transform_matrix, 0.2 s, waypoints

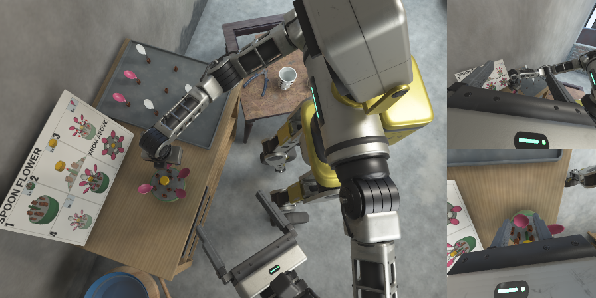R 499 -3 121, -1 -3 -100, -97 25 0, 46. L 332 234 578, 43 -89 -16, -90 -40 -19, 110. Base. Camera 356 283 1113, -4 -29 -96, -99 12 0
right matrix: -0.252 -0.968 -0.013 0.499 -0.967 0.253 -0.034 -0.003 0.036 0.004 -0.999 0.121; gripper: 0.046
left matrix: -0.103 -0.899 0.427 0.332 -0.229 -0.396 -0.889 0.234 0.968 -0.189 -0.165 0.578; gripper: 0.110
base: 0.000 0.000 0.000

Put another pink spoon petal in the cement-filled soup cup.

right matrix: -0.252 -0.968 -0.013 0.499 -0.967 0.252 -0.033 -0.003 0.036 0.004 -0.999 0.127
